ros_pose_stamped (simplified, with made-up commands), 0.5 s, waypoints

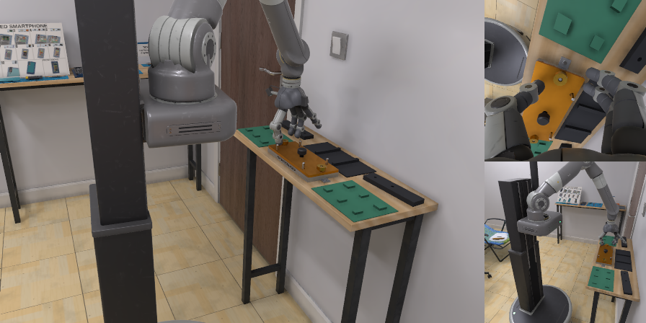R 491 338 908, 4 2 -100, 90 43 5, 73, tips 0 -51 175, 30 46 178, 0 45 178, -30 125 157. Base. Camera -132 -935 1427, 31 86 -40, 95 -32 3
pose: {position: {x: 0.4911, y: 0.3379, z: 0.9080}, orientation: {x: 0.534, y: 0.845, z: 0.020, w: 0.011}}
gripper: {position: 0.0731}
thumb: {thumb_x: 0.0000, thumb_y: -0.0512, thumb_z: 0.1746}
index: {index_x: 0.0303, index_y: 0.0456, index_z: 0.1777}
middle: {middle_x: 0.0000, middle_y: 0.0452, middle_z: 0.1778}
ring: {ring_x: -0.0303, ring_y: 0.1245, ring_z: 0.1571}
base: {forward: 0.0000, left: 0.0000, turn_left: 0.000}

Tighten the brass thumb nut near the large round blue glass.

pose: {position: {x: 0.4778, y: 0.3280, z: 0.9463}, orientation: {x: 0.416, y: 0.909, z: 0.018, w: 0.022}}
gripper: {position: 0.0775}
thumb: {thumb_x: 0.0000, thumb_y: -0.0517, thumb_z: 0.1762}
index: {index_x: 0.0303, index_y: 0.0459, index_z: 0.1777}
middle: {middle_x: 0.0000, middle_y: 0.0455, middle_z: 0.1776}
ring: {ring_x: -0.0303, ring_y: 0.1237, ring_z: 0.1579}
base: {forward: 0.0000, left: 0.0000, turn_left: -0.001}
